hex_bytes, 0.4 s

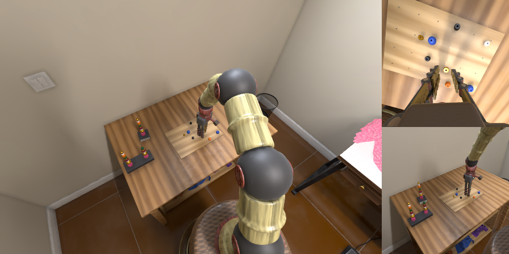R 78 922 617, -1 100 -1, 59 1 81, 33. Base. Camera 977, 0 81 58, 100 0 0

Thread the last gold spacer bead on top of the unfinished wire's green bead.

7FA81386D800800800C06800800800
